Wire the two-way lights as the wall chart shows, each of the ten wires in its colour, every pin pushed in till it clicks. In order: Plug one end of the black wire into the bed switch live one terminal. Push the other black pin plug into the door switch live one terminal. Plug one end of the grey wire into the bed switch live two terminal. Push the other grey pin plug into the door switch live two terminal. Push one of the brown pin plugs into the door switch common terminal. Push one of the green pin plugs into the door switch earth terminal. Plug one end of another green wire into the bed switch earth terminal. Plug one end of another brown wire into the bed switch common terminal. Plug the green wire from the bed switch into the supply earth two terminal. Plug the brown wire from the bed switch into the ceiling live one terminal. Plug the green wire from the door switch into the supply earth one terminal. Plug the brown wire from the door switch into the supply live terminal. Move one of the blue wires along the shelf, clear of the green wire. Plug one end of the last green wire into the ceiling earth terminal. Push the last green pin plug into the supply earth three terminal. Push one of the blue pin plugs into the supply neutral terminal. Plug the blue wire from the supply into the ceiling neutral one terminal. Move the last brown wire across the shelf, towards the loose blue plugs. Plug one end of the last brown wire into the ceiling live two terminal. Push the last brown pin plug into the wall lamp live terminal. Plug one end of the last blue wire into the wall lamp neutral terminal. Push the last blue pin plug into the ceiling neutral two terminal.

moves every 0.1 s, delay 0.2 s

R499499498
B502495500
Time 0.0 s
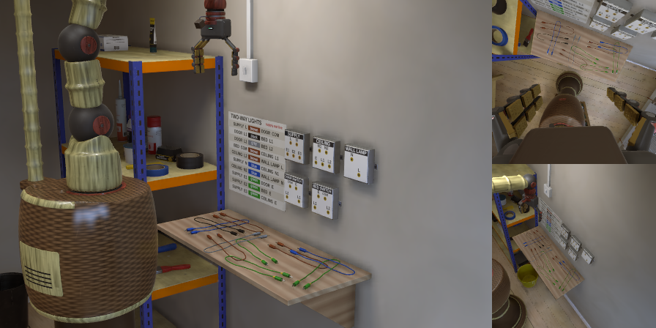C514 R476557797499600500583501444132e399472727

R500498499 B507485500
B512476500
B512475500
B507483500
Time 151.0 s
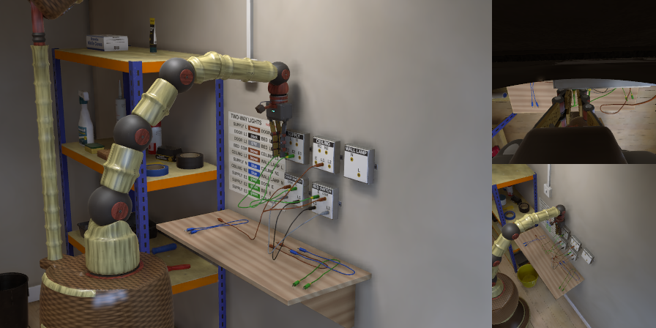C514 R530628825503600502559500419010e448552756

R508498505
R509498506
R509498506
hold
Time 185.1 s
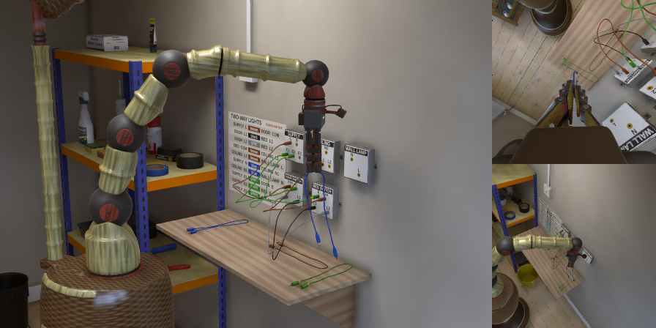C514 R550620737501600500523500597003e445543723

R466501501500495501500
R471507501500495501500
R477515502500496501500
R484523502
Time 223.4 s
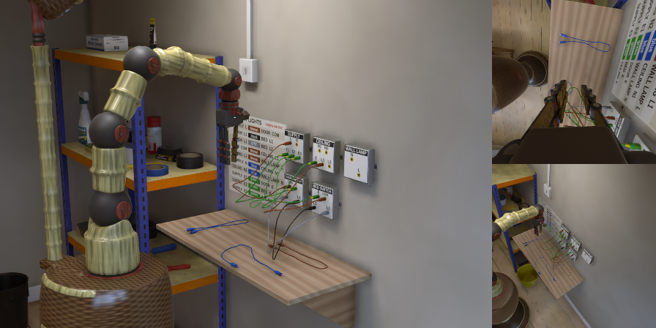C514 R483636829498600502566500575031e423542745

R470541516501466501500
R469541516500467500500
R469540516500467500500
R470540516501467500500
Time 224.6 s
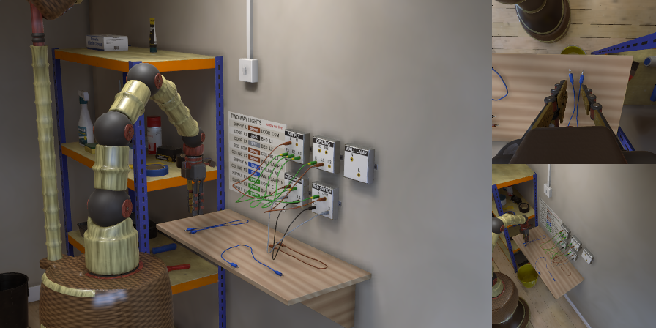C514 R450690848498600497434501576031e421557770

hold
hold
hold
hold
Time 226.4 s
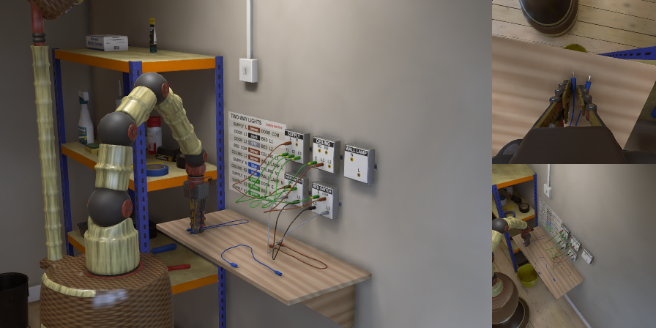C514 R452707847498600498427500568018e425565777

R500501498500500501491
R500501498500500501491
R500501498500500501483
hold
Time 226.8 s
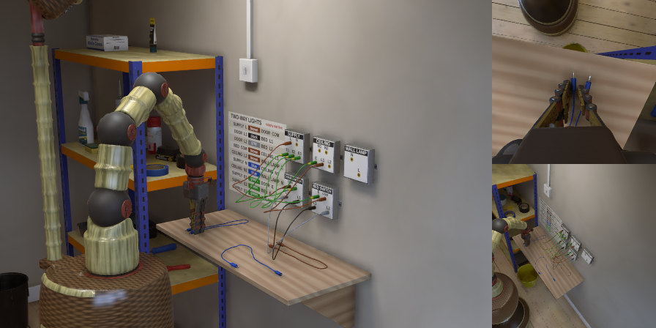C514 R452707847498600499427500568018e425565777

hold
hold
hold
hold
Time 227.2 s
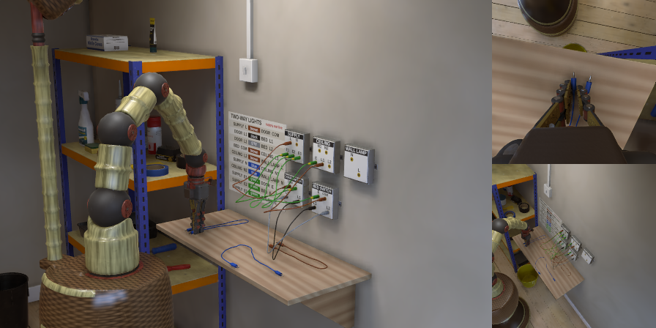C514 R452707847498600499427500568012e425565777

Re501508502
hold
R499501499500500500500
hold
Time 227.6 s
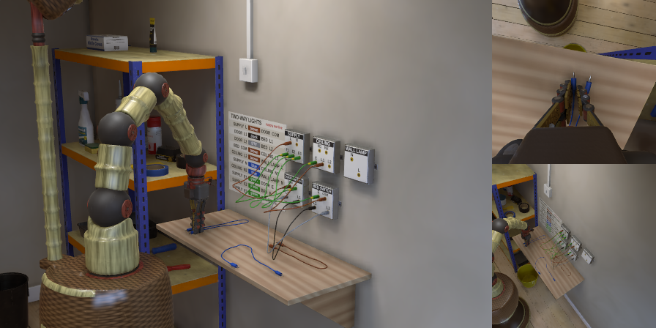C514 R452707847498600498427500568011e425565777

hold
R500494499
R501485500500501500500
R502472500500506500500
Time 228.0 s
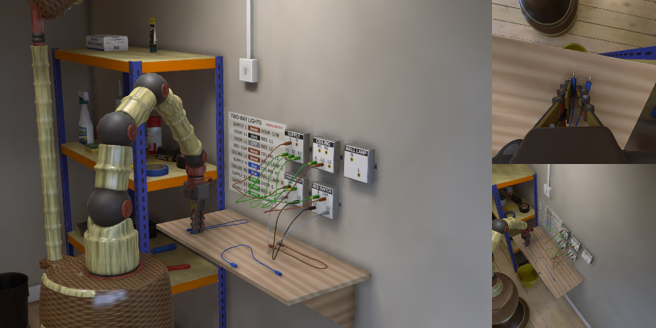C514 R452707847498600498427500568011e425566777

R504463498500512500500
R510458494500521500500
R517457490500530501500
R521456488500534501500
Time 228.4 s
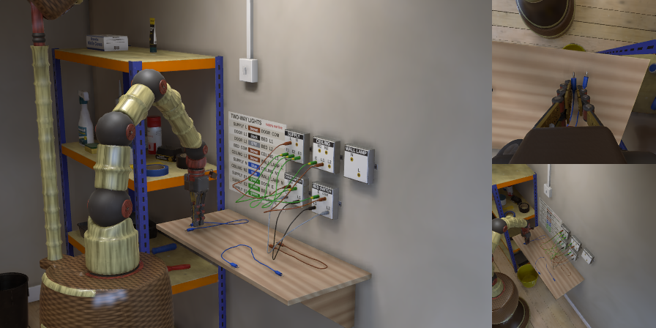C514 R453698847498600498433500574011e423561773

R523457487500535501500
R523456487499535500500
R522456487499535500500
R522456487500535500500
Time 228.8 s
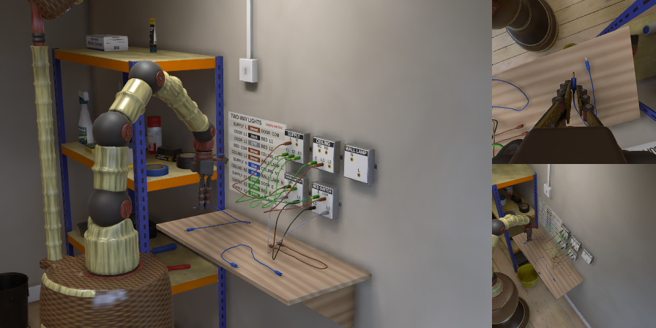C514 R461680843497600500474499597011e423554763

R522457486500535501500
R523456487500535501500
R523456487499535500500
R523456487499535500500
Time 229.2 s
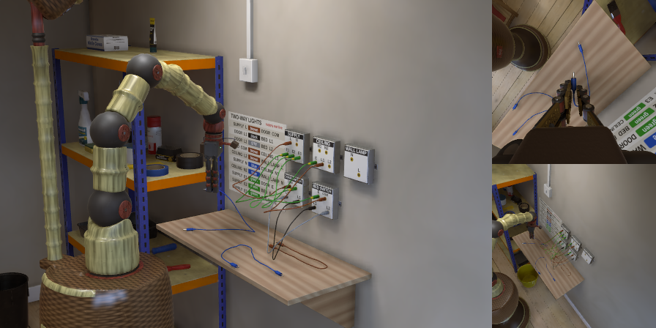C514 R470662838496600502526499597011e423548755

R522456487500535500500
R522457486500535500500
R524457486500535500500
R526460485500535500500
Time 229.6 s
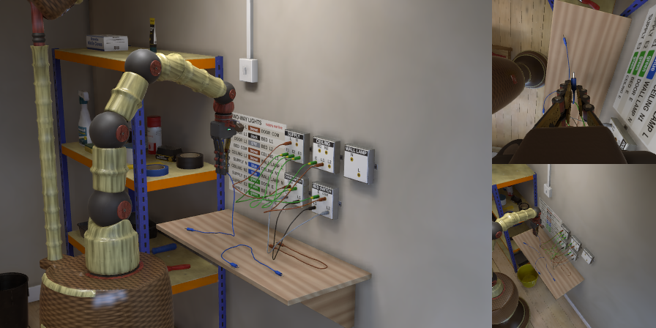C514 R480644833497600503570500571011e423544749

R528463484500536500500
R532468482500536500500
R535472480500536500500
R538477479500536500500
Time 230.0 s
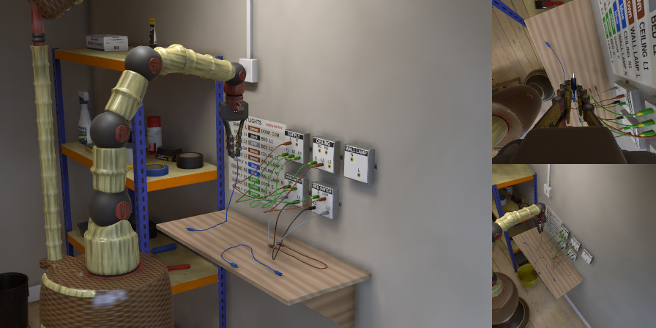C514 R491627828499600504597500526011e424542745

R539480478500535500500
R540481477500535500500
R540482477500535499500
R540484478500534499500
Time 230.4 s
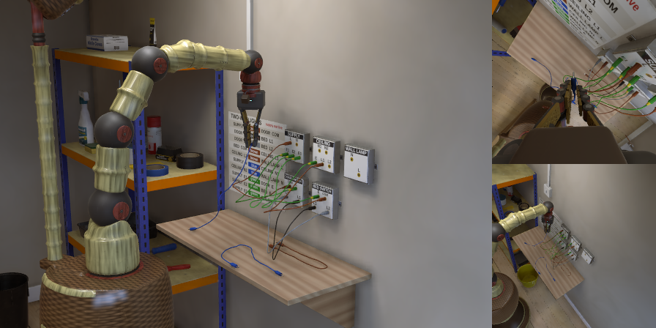C514 R507617819500600504597501474011e430543744

R539488480500532499500
R536501490500524499500
R531514500500515499500
R521519506500507499500
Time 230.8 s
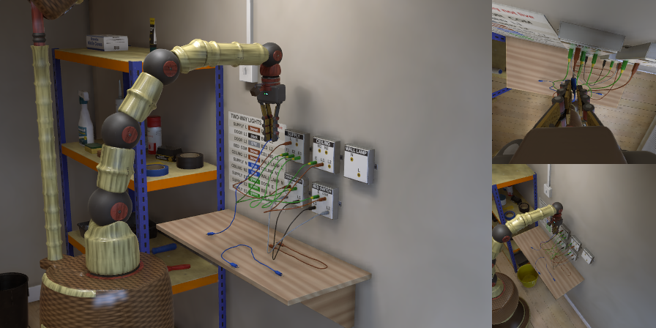C514 R525611811502600504572501431011e439545745

R511514506
R502506502500500499500
hold
hold
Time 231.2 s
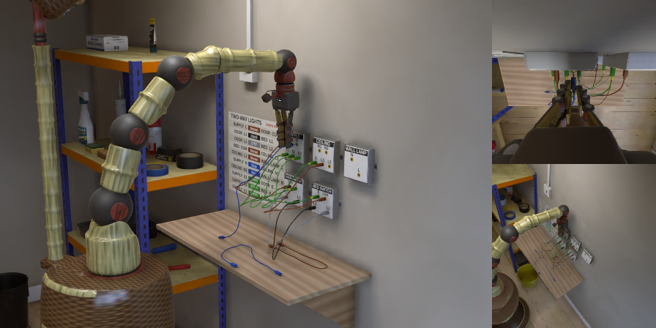C514 R535618812503600503561500421011e446550749

hold
hold
hold
R498498500
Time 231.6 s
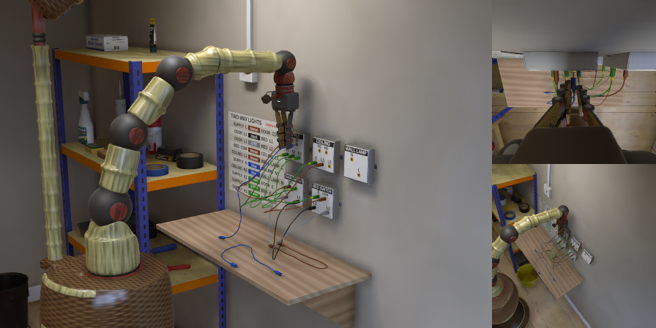C514 R535618812504600503561500421011e446550749

R497498501
hold
hold
hold
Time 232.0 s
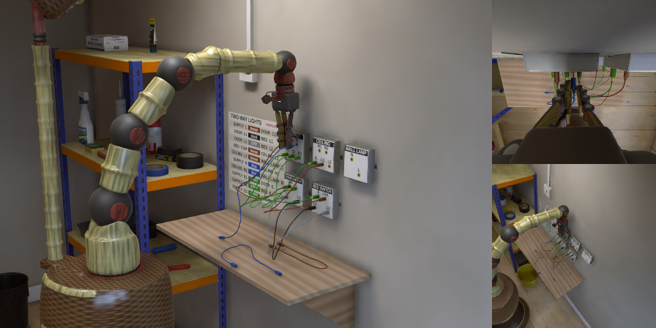C514 R535618812503600503561500421011e446550749

R500498500500502500500
R501497501500503500500
R502498502
R502499502
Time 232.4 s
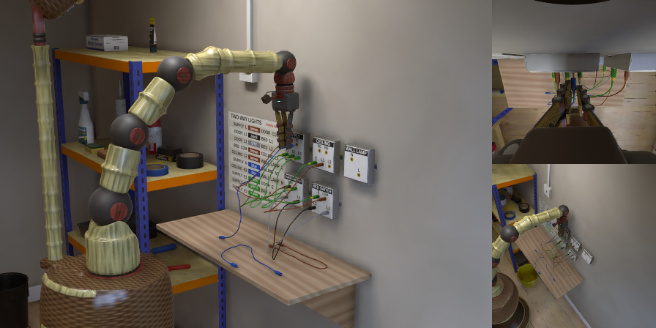C514 R535618813503600503560500420011e447550749

R502499502
R501497501
R501496501
R500496500
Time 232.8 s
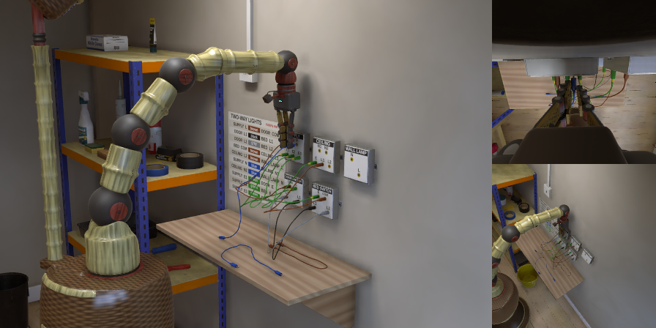C514 R536618814503600502559500419011e448551751

R500494500
hold
hold
R500498500
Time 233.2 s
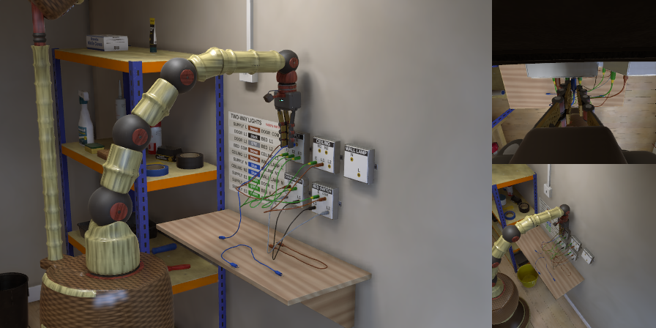C514 R537617814502600502559500420011e449551751

R502499501
R503499502
R504499503
R504499503
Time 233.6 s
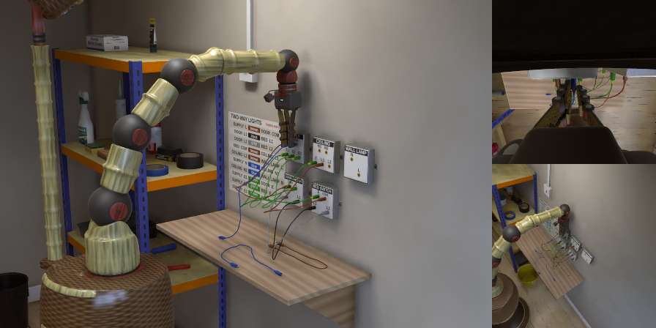C514 R538617814503600502559500420011e449552751

R505499503
R506499504
R506499504
R506499504
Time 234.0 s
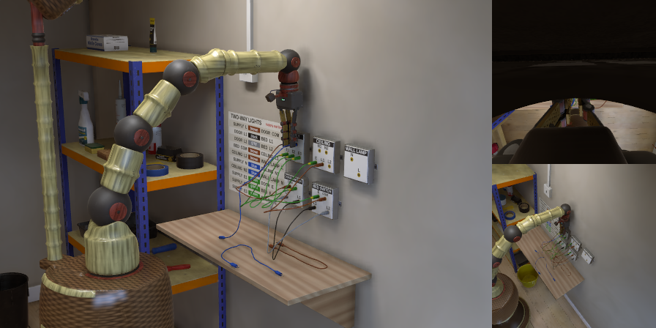C514 R539617815503600502559500420011e451553753

hold
hold
R503499502
R499499499
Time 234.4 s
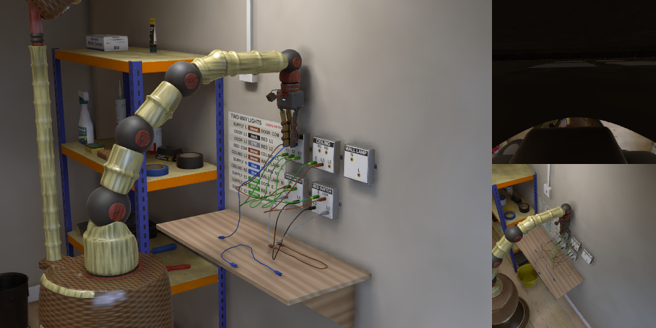C514 R539617815502600501559500419011e453555754

R498499499
hold
hold
R499498499501500500511
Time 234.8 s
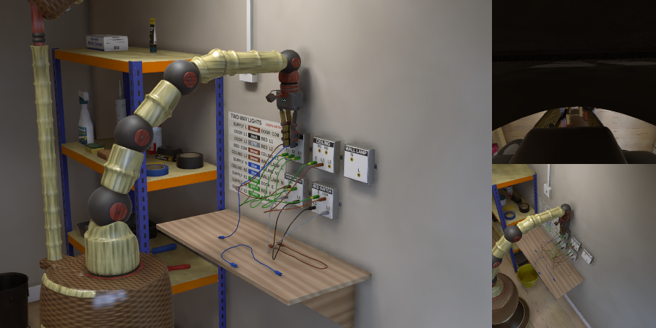C514 R539617815503600502559500419011e451553753

hold
hold
hold
hold
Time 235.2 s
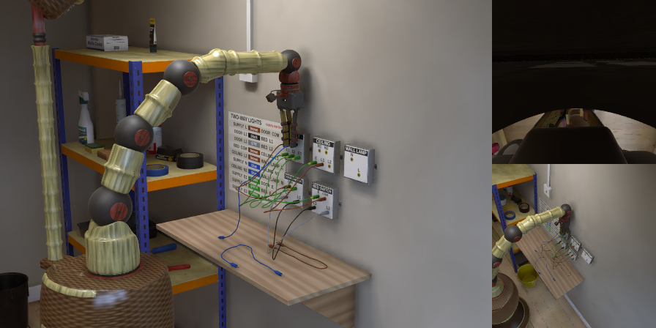C514 R539617816503600503559501419014e451553753

hold
R495496497
R491492495
R483484489500498499500
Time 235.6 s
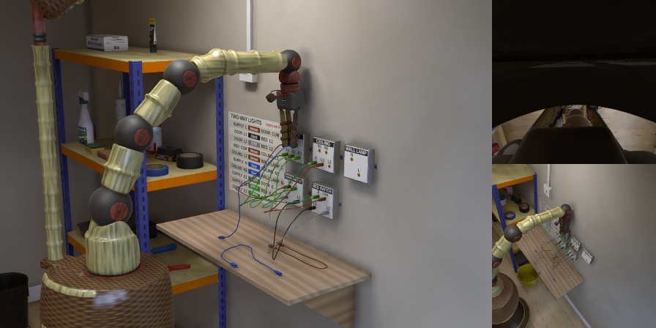C514 R539617815503600503559501419022e451553752

R473477482500494499500
R462477484500489500517
R453485493499486501500
R447498506499485501500
